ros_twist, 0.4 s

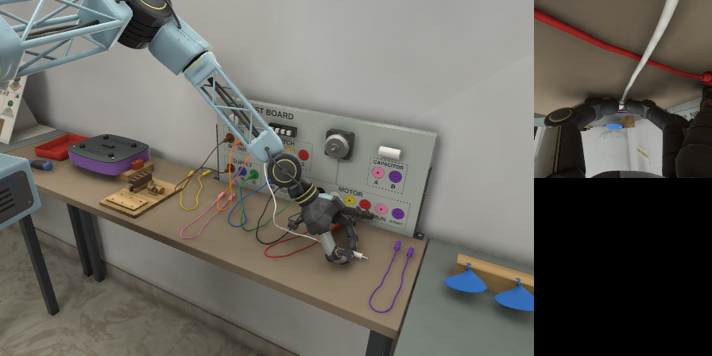R 627 -542 8, 4 -67 -74, 99 -7 11, 7, tips 0 -18 157, 30 125 156, 0 12 160, -30 125 157. Camera -171 -590 601, 84 29 -45, 34 -94 2

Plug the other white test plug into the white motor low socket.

twist: {linear: {x: -0.001, y: 0.000, z: 0.000}, angular: {x: 0.00, y: 0.00, z: 0.00}}
gripper: {position: 0.000}
thumb: {thumb_x: 0.000, thumb_y: 0.034, thumb_z: -0.024}
index: {index_x: 0.000, index_y: -0.019, index_z: 0.013}
middle: {middle_x: 0.000, middle_y: -0.058, middle_z: -0.045}
ring: {ring_x: 0.000, ring_y: -0.017, ring_z: 0.014}
